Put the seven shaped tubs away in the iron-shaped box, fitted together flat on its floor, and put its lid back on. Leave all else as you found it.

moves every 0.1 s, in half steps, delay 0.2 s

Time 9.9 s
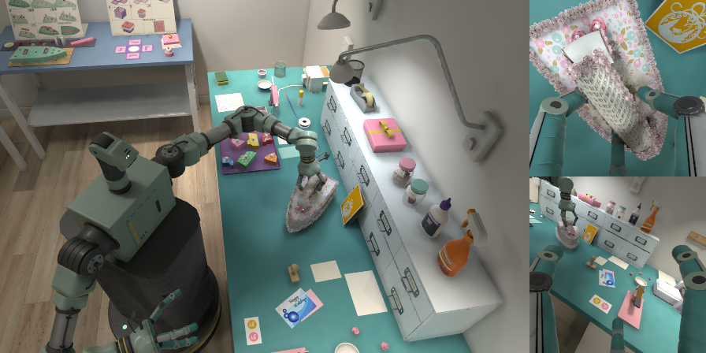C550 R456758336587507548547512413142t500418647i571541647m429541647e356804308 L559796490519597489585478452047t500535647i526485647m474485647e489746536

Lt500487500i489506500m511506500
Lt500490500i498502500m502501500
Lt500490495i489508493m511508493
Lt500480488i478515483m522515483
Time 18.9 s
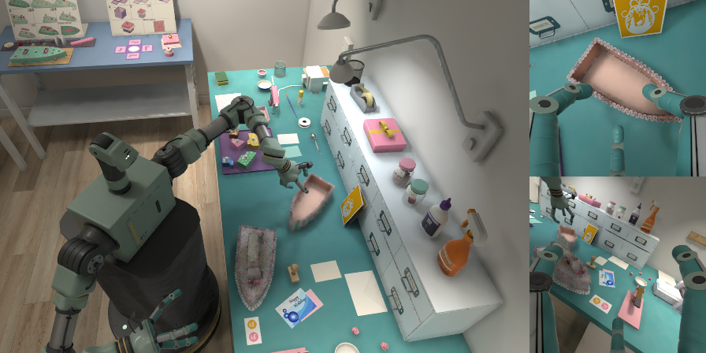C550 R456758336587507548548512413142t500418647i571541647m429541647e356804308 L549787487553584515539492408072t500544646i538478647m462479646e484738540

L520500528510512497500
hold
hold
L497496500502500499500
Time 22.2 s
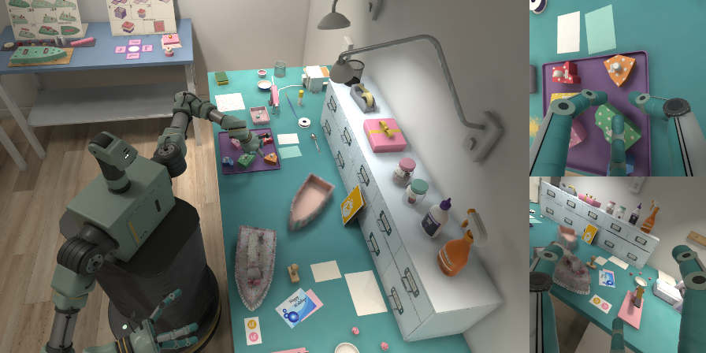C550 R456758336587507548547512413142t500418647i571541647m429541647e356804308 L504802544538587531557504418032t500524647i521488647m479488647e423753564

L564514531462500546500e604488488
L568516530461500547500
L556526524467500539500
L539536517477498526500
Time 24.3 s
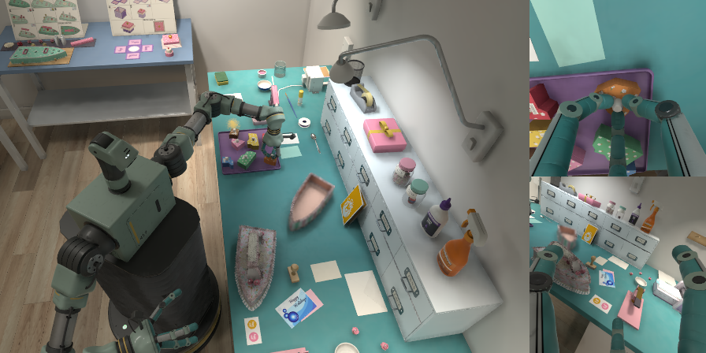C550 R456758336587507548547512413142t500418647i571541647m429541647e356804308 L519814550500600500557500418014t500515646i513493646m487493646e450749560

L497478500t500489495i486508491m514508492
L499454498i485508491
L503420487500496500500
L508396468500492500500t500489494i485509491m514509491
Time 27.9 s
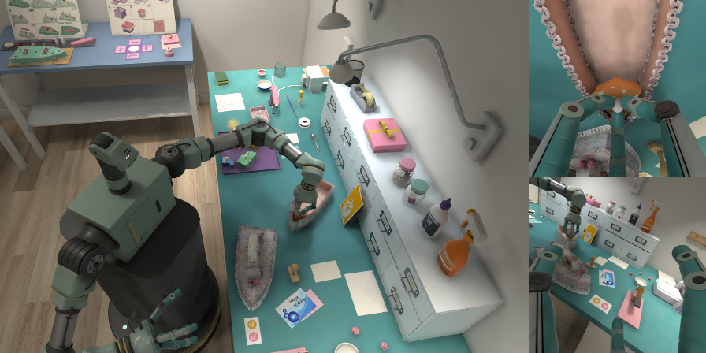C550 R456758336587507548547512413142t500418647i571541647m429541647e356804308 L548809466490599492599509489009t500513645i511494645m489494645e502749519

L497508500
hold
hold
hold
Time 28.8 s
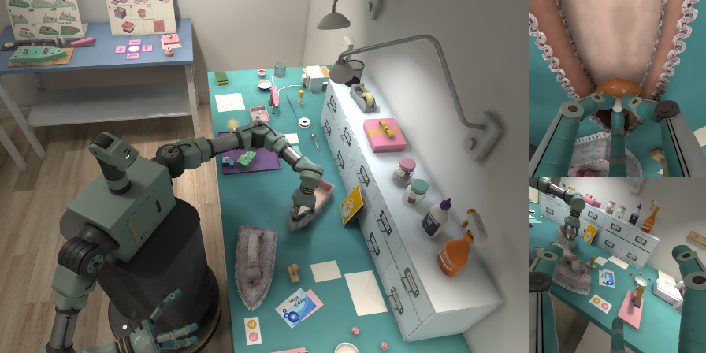C550 R456758336587507548547512413142t500418647i571541647m429541647e356804308 L547813466490599492599509489012t500514646i512493646m488493646e502751519

hold
Lm498499500
hold
L498488501
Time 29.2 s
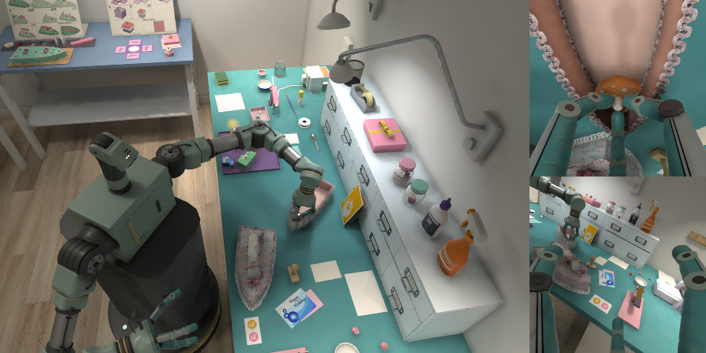C550 R456758336587507548547512413142t500418647i571541647m429541647e356804308 L547813466490599492599509489016t500517645i513492645m486492645e502751519

L497472500502500499500
L496446501503500495500i502499500
L496418501510500487500t500501501i503499501m498499501
L480408524515494480500t500502501
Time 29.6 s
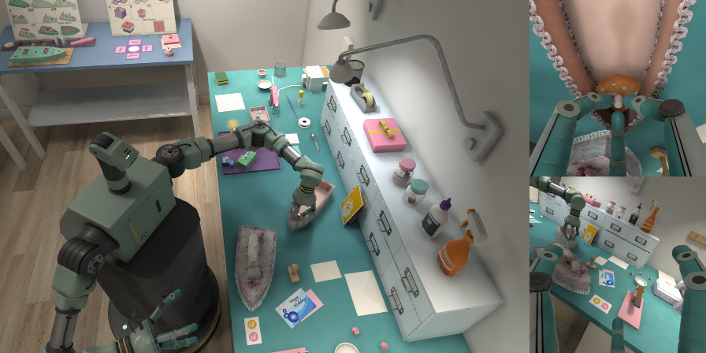C550 R456758336587507548547512413142t500418647i571541647m429541647e356804308 L547811466490599492599509489018t500517645i514492645m485492645e502751519

L456418556517484476500t500502501i502499501m498498501
L430442595515476477500t500502501
L415468618512470477500
L410484627509468480500
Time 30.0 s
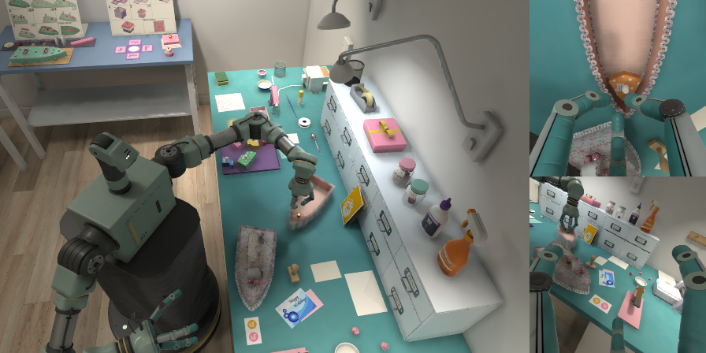C550 R456758336587507548548512413142t500418647i571541647m429541647e356804308 L543797471502600500600498495022t500519646i516491646m484491646e499744524

L410492630508468481500m499500500
L410492630506468482500
L408494628506468482500
L407496630506468482500
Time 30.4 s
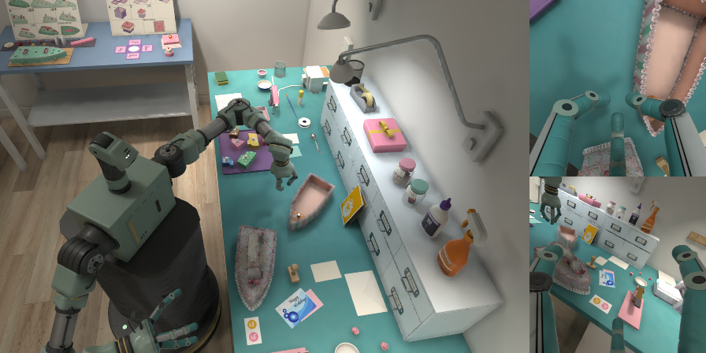C550 R456758336587507548548512413142t500418647i571541647m429541647e356804308 L528794493514599507598485513024t500520647i517490646m483490646e482743543

L407498630507468484500e353510570
L408500628509468485500e349512555
Re502502496 L408504628508466488500e349514542
L410506627511466491500e347510531
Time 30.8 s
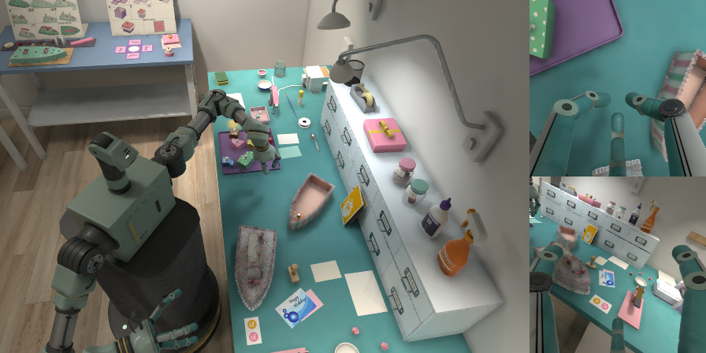C550 R456758336587507548548512413142t500418647i571541647m429541647e356804308 L513794515523596515592474531024t500520647i517490646m482490646e456744558

L410510627512466493500e351506520
L410512627513468494500e357506508
L408516628513468494500
L411514629515466493500
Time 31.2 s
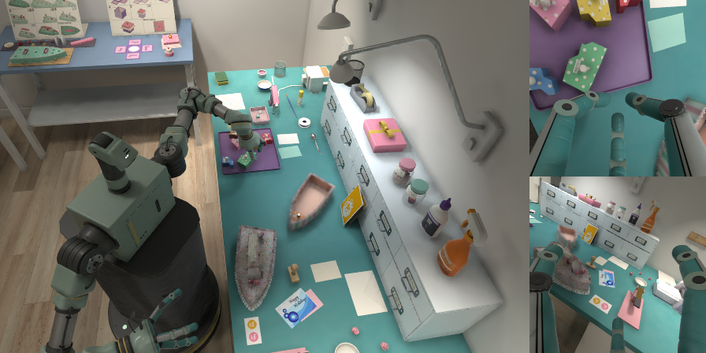C550 R456758336587507548548512413142t500418647i571541647m429541647e356804308 L497795538524594525582466546024t500520647i517490646m482490646e430746564

L411516629515466493500e377488481
L415516623515468493500e389482477
L421514613515472493500e403472476
L433510593513476494500e428474478
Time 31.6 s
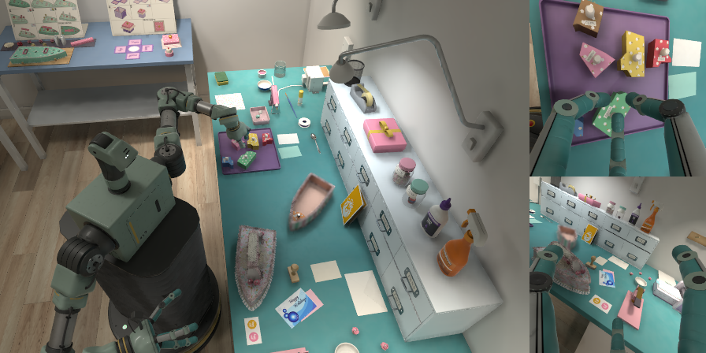C550 R456758336587507548548512413142t500418647i571541647m429541647e356804308 L482798560522590537570459558024t500520647i517490646m482490646e406747563

L449508567509482495500e452470482
L470504542e468476490
L485500520
L493498508502498499500
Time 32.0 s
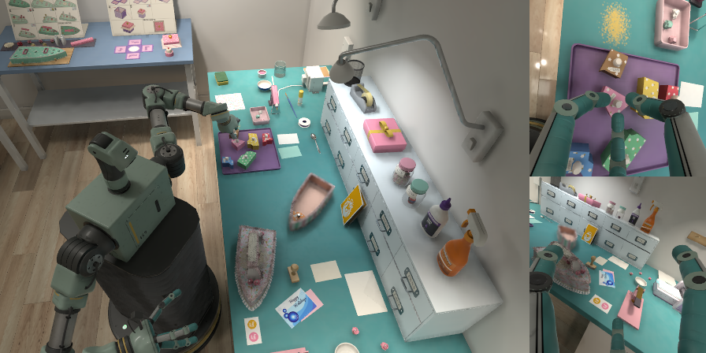C550 R456758336587507548547512413142t500418647i571541647m429541647e356804308 L471801576519587546560453564024t500520647i517490646m482490646e392743559

hold
hold
hold
L502498509493500503500t500504500i504498501m497498500
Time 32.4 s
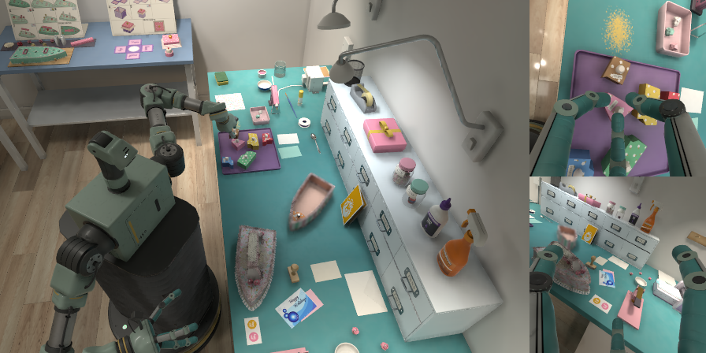C550 R456758336587507548547512413142t500418647i571541647m429541647e356804309 L470801577519586547559452565024t500520647i517490646m482490646e390741558

L503502523482500507500
L506508542467500514500
L507514556455500518500i502499500
L510518566446500523500
L511520571444500523500e584494522
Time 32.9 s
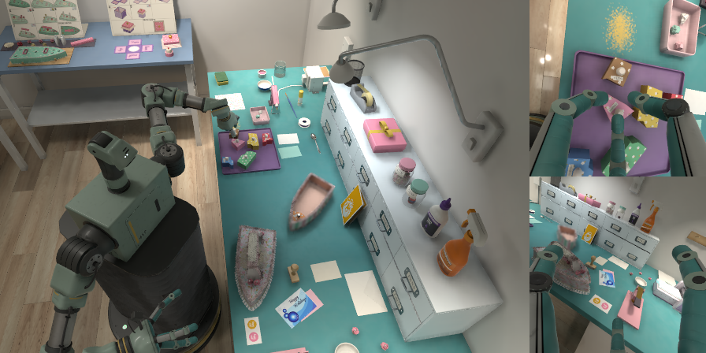C550 R456758336587507548547512413142t500418647i571541647m429541647e356804308 L470802580515591539561460569031t500524647i520489647m480488646e391740559

L511528558453500518500
L507538541466500512500
L503542523482500507500
L499538511
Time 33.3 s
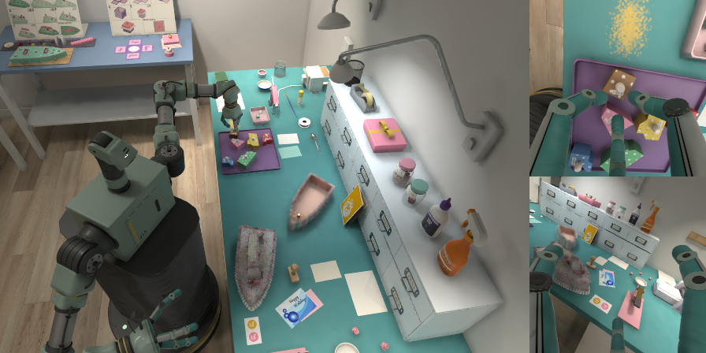C550 R456758336587507548547512413142t500418647i571541647m429541647e356804308 L472806591503600508564492576032t500524647i521488647m479488646e404739562

L497524503
hold
hold
L497498500
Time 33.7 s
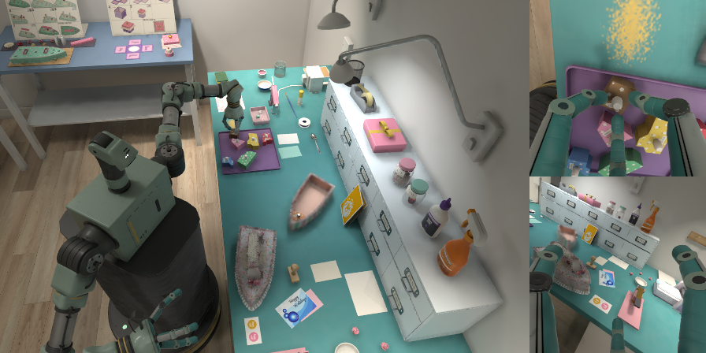C550 R456758336587507548547512413142t500418647i571541647m429541647e356804308 L472813594500600500564500577032t500524647i521488647m479488646e410742563

hold
Lt500497500i498501500m502501500
Lt500489500i490505500m509505500
Lt500497499i496502499m504502499
Lt500498500i498501500m501501500
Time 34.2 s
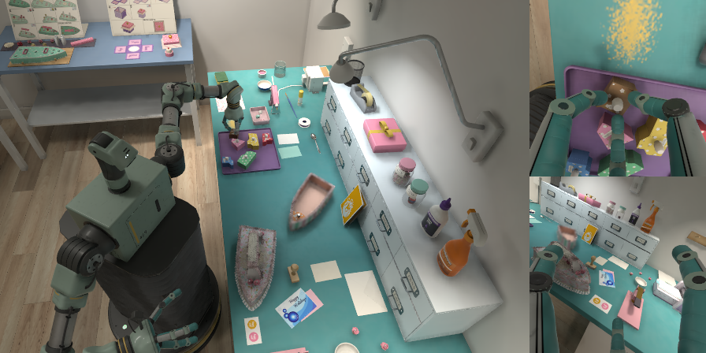C550 R456758336587507548547512413142t500418647i571541647m429541647e356804308 L472814593500600500564500577030t500523647i520489647m480489646e410742563

Lt500495500i495503500m504503500
Lt500496500i496502500m503502500
Lt500495500i495503500m504502500
Lt500497499i496503498m504502499
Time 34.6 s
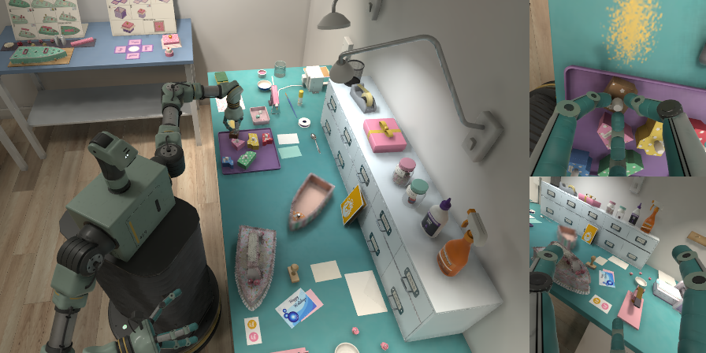C550 R456758336587507548547512413142t500418647i571541647m429541647e356804308 L472814593500600500564500577017t500516647i514492647m485492647e410742563

Lt500492496i490506494m509505495
Lt500489495i487508492m513507493
Lt500490495i488507493
L497480500
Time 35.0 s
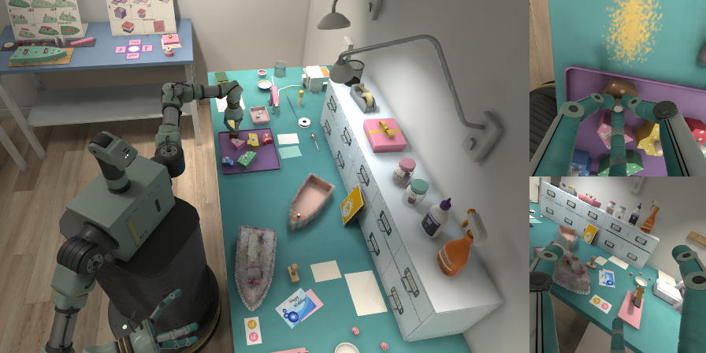C550 R456758336587507548547512413142t500418647i571541647m429541647e356804308 L472814593500600500564500577011t500513646i511494646m488493646e410742563

L499456498i488507493m512507493
L506424488500502500500e502462499
L517398473500504500500e505448496
L541406439500510500500e513456497
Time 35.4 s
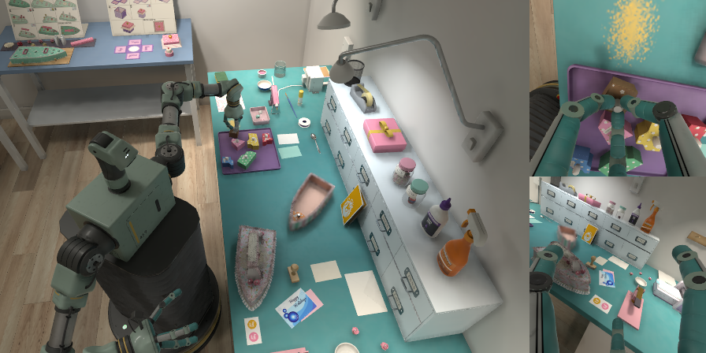C550 R456758336587507548547512413142t500418647i571541647m429541647e356804308 L472810594500600500564500577010t500512646i511494646m488493646e410741563

L564434404500518500500t500490495i487507493m513507493e531470500
L583464376500524500500t500489494i485508491m515508491e549488504
L591480367498524501500i486508492m514508492e565496504
L592484366497524500500t500491495i488507493m512507493e582502503
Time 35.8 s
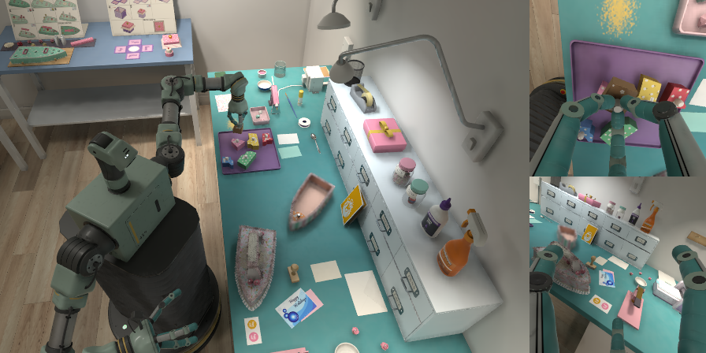C550 R456758336587507548547512413142t500418647i571541647m429541647e356804308 L480796582500600501569499572010t500512646i511494646m488493646e412734563

L592486366497524500500e591510501
L589486366499524498500
L589486366499526498500
L589488366500526500500
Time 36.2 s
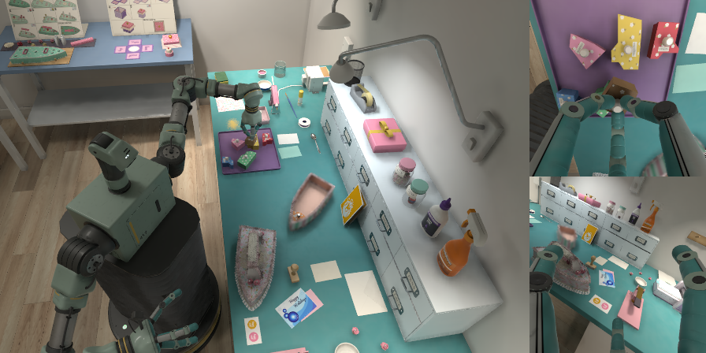C550 R457758336587507548547512413142t500418647i571541647m429541647e356804308 L496793560500600500579500561010t500512646i511494646m488493646e424733564

L591490365500524500500
L591494365500524500500
L591498365499524498500
L589500366499524498500
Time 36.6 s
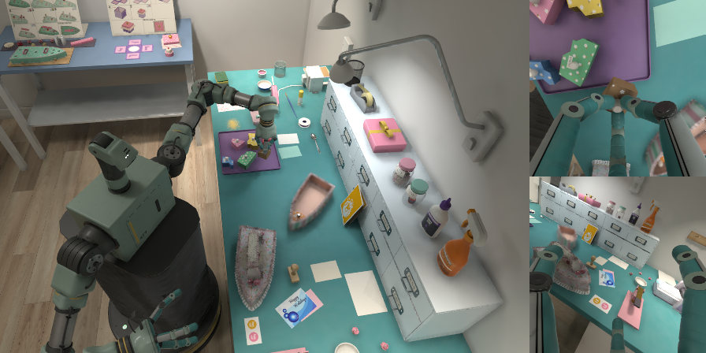C550 R456758336587507548547512413142t500418647i571541647m429541647e356804308 L512792537499600501587500549010t500512646i511494646m488493646e444735561

L589502366499524498500
L589504366499524498500
L591504365499524498500e632544406
L591504365500522500500e623534395
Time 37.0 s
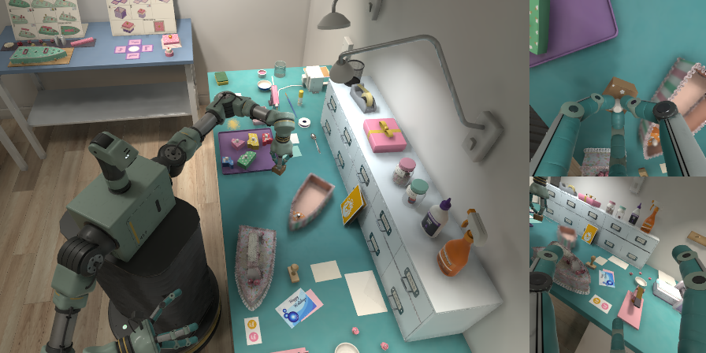C550 R456758336587507548547512413142t500418647i571541647m429541647e356804308 L529792514500600500593500536010t500512646i511494646m488493646e467743553

L589504366500522500500e616522386
L585508372502520499500e602516384
L578512383500516497500
L563514406t500490495i486507492m514508491
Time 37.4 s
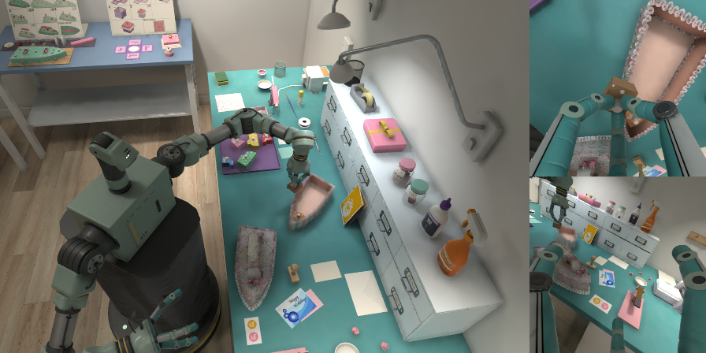C550 R457758336587507548547512413142t500418647i571541647m429541647e356804308 L545794491499600500597501523010t500512646i511494646m488493646e489749536

L546514432t500488494i485508491m516509490
L524508463t500487493i483509489m518510488
L510502484t500490495i487507493m513507492
Lt500491496i488506494m512507493
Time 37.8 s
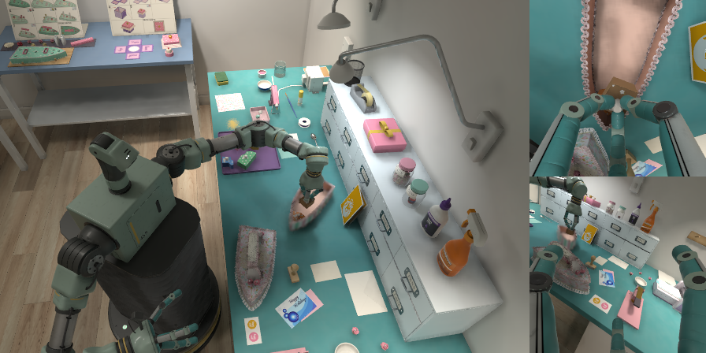C550 R456758336587507548547512413142t500418647i571541647m429541647e356804308 L556797475500600500598500517009t500512646i511493646m488493646e502751519

hold
hold
L492510506488504492500
L489520512477506485500
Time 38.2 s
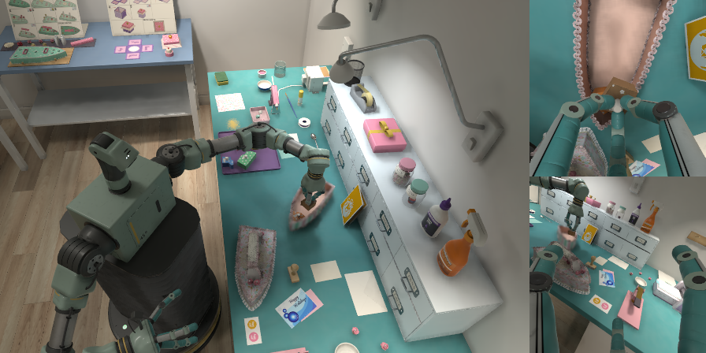C550 R456758336587507548547512413142t500418647i571541647m429541647e356804308 L557797474500600500598500518010t500512646i511493646m488494646e503751517

L489526514479506484500
L493524508
L500528500
L503532495
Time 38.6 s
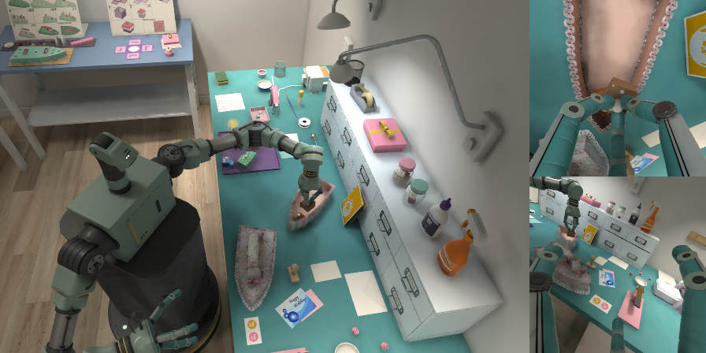C550 R456758336587507548548512413142t500418647i571541647m429541647e356804308 L556800475508599490599494515010t500512646i511493646m488494646e498755524

L505536493
L502538493
L498540491
L494538487
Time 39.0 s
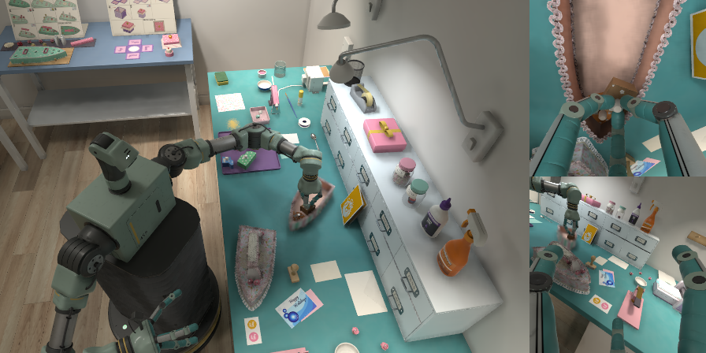C550 R456758336587507548547512413142t500418647i571541647m429541647e356804308 L557806474508599490599494515010t500512646i511493646m488494646e498759524

L496528488
L497518493
L499506498500500500500
hold
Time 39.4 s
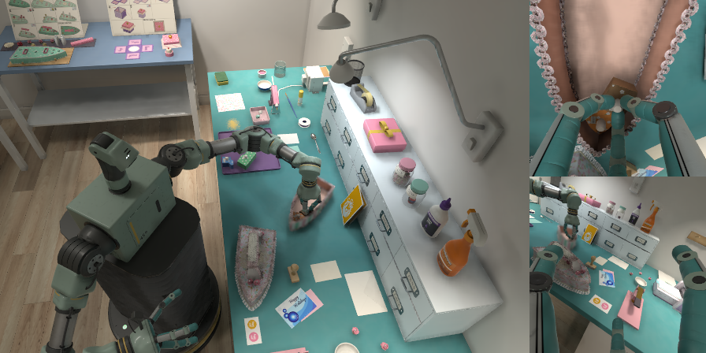C550 R456758336587507548547512413142t500418647i571541647m429541647e356804308 L556813472508599490599494515010t500512646i511493646m488494646e498762523

hold
Lt500493496i491505495m510505495
Lt500498499i497502499m503502499
Lt500501500i501500500m499500500
Lt500502500i502499500m498499500
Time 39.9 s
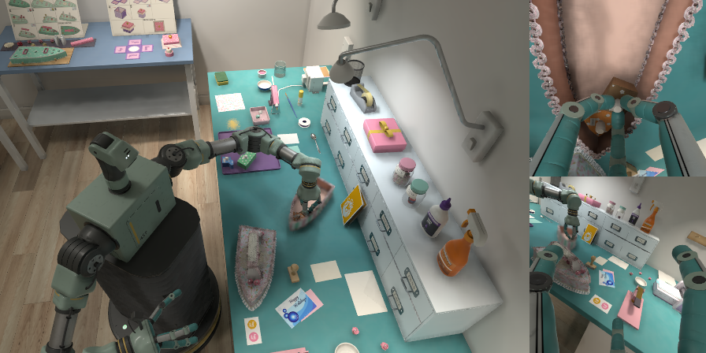C550 R456758336587507548547512413142t500418647i571541647m429541647e356804308 L556814472508599490599494515010t500512646i511493646m488493646e498763523

Lt500503500i503498500m498498500
Lt500504500i504498500m497498500
Lt500505500i504497500m496497500
Lm497498500
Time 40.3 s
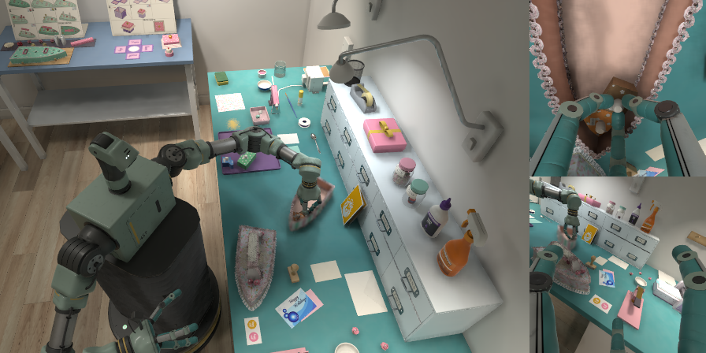C550 R456758336587507548547512413142t500418647i571541647m429541647e356804308 L556814472508599490599494515015t500515646i513493646m486492646e498763523

Li502499500m499499500
hold
L497496500
L498480501i501500500
L498460501501500502500
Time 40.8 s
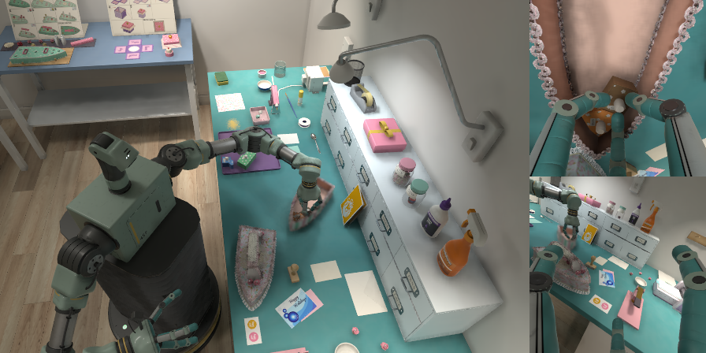C550 R456758336587507548547512413142t500418647i571541647m429541647e356804308 L556814472508599490599494515023t500520646i517490646m483490646e498763523

L498428501508500507500
L491408505516500510500
L466410531519498505500
L434428564520496496500
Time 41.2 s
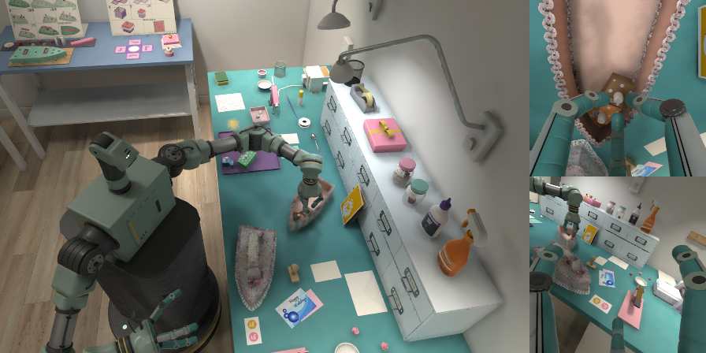C550 R456758336587507548547512413142t500418647i571541647m429541647e356804308 L556806473506600492599495515024t500520646i518490646m483490646e499760522

L405456595518494488500
L392476611513494481500
L387488615511494478500
L387492615511494478500
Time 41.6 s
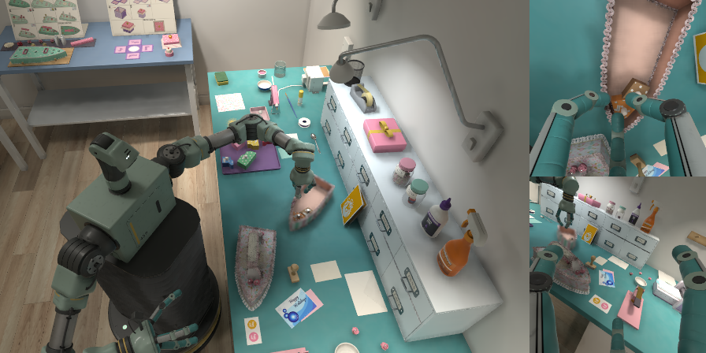C550 R456758336587507548548512413142t500418647i571541647m429541647e356804308 L545795484509600504598491516024t500520646i518490646m483490646e495751529

L386494613511494481500
L387496612510494484500
L387498612510494487500
L387500612511494491500e343440560
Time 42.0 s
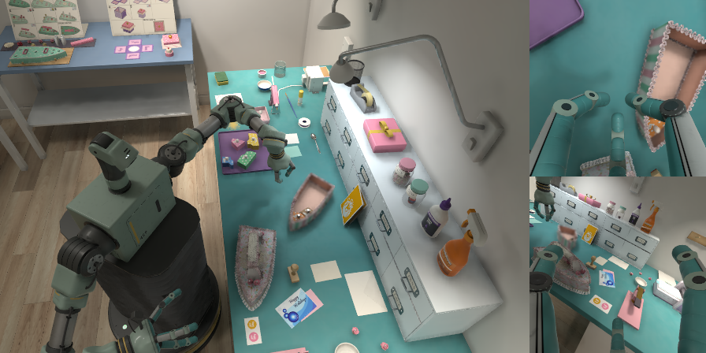C550 R456758336587507548548512413142t500418647i571541647m429541647e356804308 L526794504521597511595477519024t500520646i518490646m483490646e473745550

L387502612511492494500
L389506613512492498500
L389510613511492501500
L390510612512492506500
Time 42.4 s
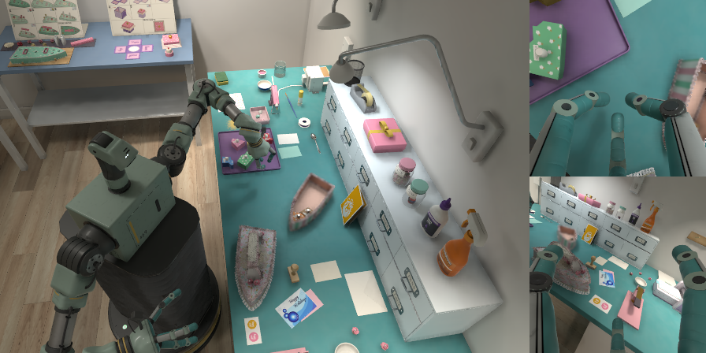C550 R456758336587507548548512413142t500418647i571541647m429541647e356804308 L507795523527595518593470521024t500520646i518490646m483490646e445734561

L389512611512492508500e358468494
L392512611512492508500e362474486
L398512603512492508500e378478480
L409510594511492507500e394480478
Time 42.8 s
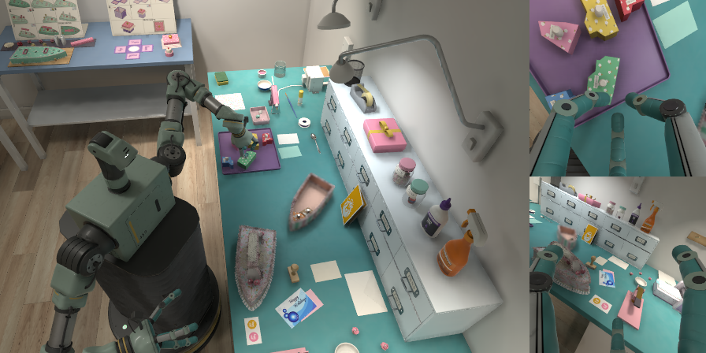C550 R456758336587507548547512413142t500418647i571541647m429541647e356804308 L488797543523594526593471523024t500520646i518490646m483490646e419727562

L428508574509494505500e422488480
L448506553e445492483
L471502528504498502500e472496491
hold
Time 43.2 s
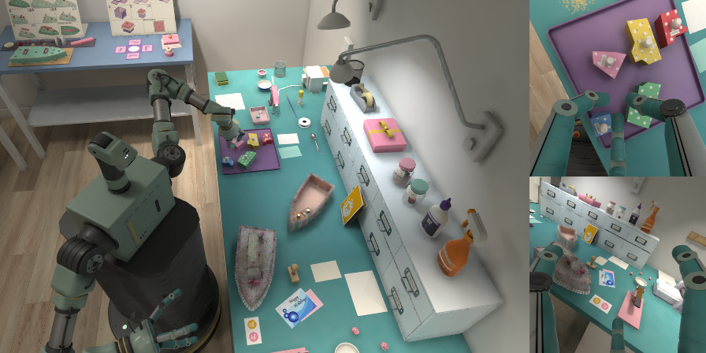C550 R456758336587507548548512413142t500418647i571541647m429541647e356804308 L473799558518593532593473525024t500520646i518490646m483490646e400724559

hold
hold
hold
L504504515491500505500t500504500i503498500m496498500
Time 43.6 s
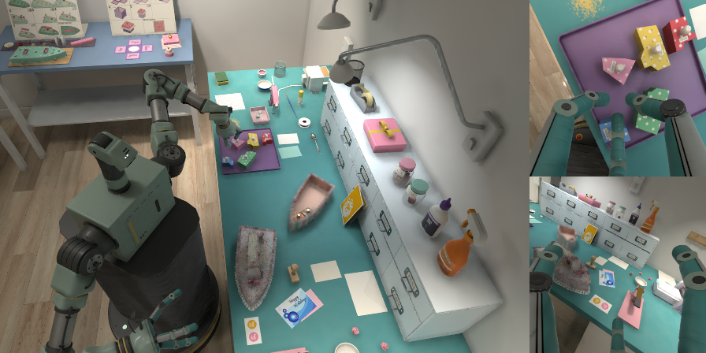C550 R456758336587507548547512413142t500418647i571541647m429541647e356804308 L471800561517593533593474526024t500520646i518490646m483490646e396723557

L511512530480500511500
L523522556465498518500
L529530571455498524500
L531542570456498522500
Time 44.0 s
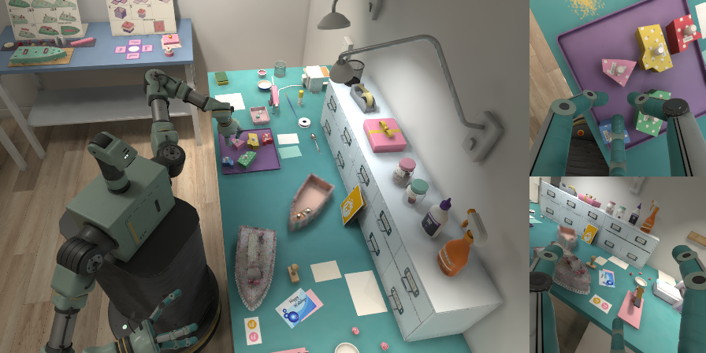C550 R456758336587507548547512413142t500418647i571541647m429541647e356804308 L472801563514595527594479527030t500523646i520489646m480489646e397724558

L527550555463498517500
L514552533478500510500e550534514
L504544515e525530508
L498526504498500501500e509524505
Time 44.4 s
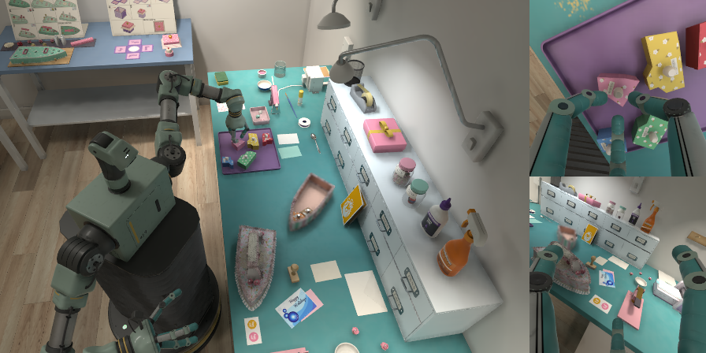C550 R457758336587507548547512413142t500418647i571541647m429541647e356804308 L477809574501600502595498531032t500524646i520488646m479488646e409727561

L497510500e501508502
Le500500500
hold
hold
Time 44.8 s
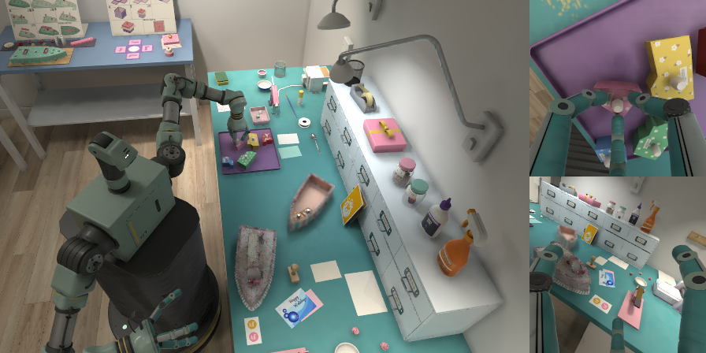C550 R456758336587507548547512413142t500418647i571541647m429541647e356804308 L477814575500600500595500531032t500524646i520488646m479488646e412731563

Lt500497500i497502500m503501500
Lt500489500i490506500m510505500
hold
Lt500498499i497502499m503502499
Lt500493497i491505495m509506495
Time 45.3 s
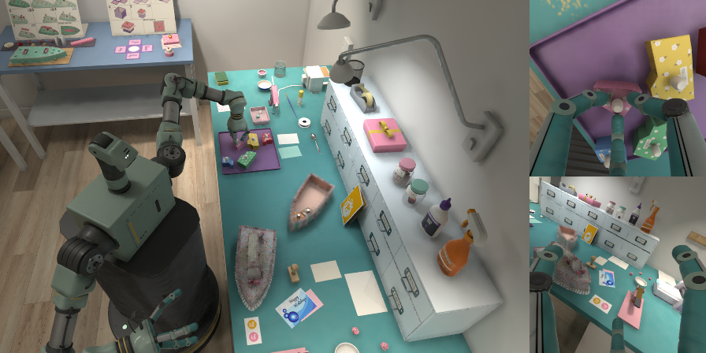C550 R456758336587507548547512413142t500418647i571541647m429541647e356804308 L477814575500600500595500531026t500520646i518490647m482489646e412730562

Lt500499500i498501499m502501499
Lt500493498i491505497m508505497
Lt500488495i485509492m514508493
L497494500t500486492i482511488m518511489
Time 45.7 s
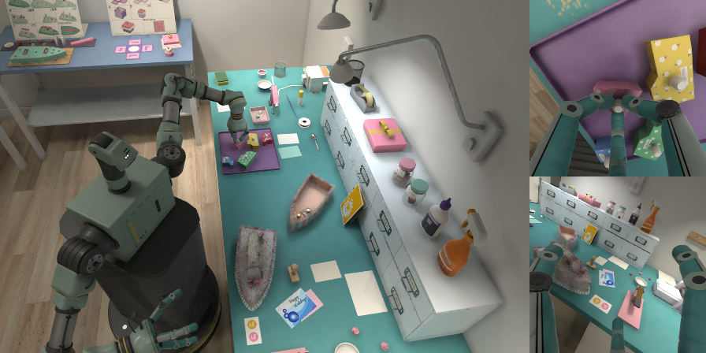C550 R456758336587507548547512413142t500418647i571541647m429541647e356804308 L477814575500600500595500531012t500514646i511493645m488493645e412730562

L498478501t500486493i483510489
L499456498
L504424492500496500500
L512402480500490500500e498458491
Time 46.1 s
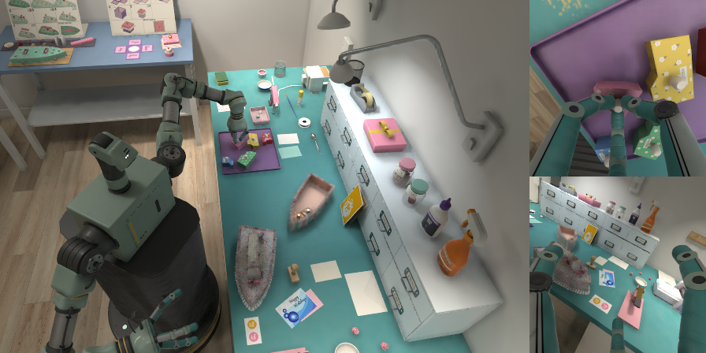C550 R456758336587507548547512413142t500418647i571541647m429541647e356804308 L477813575500600500595500531009t500513646i510494645m489493645e412730562

L537410450500476500500e516466495
L561432417500460500500e544484500
L581460393500446500500e569504506
L589476384500440500500e587518506
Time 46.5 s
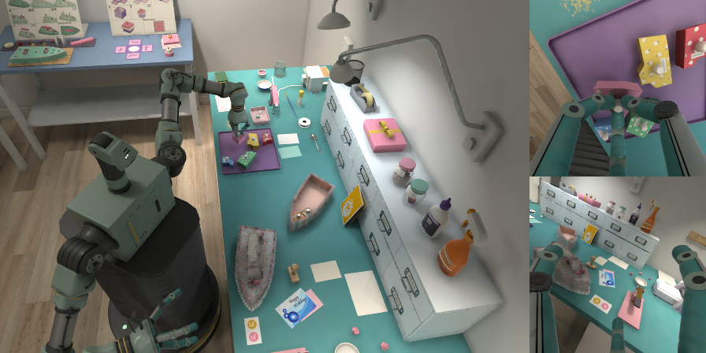C550 R456758336587507548547512413142t500418647i571541647m429541647e356804308 L479799572500600500593500537009t500513646i510494645m489494645e412724561

L591484380500438500500e599526505
L591484380500438500500e608530500
L590486379500440500500e616536494
L589486381499440498500e624542485
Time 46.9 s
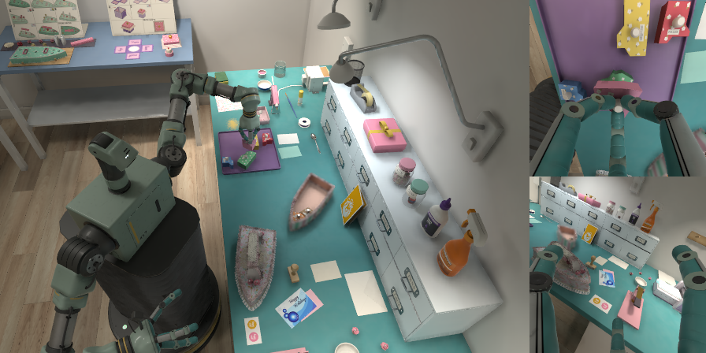C550 R457758336587507548547512413142t500418647i571541647m429541647e356804308 L494794553500600500576500565009t500513646i510494645m489494645e426725562

L590492379499440498500e628550476
L591494380499438498500e634558466
L591498380500438500500
L591500380500440500500
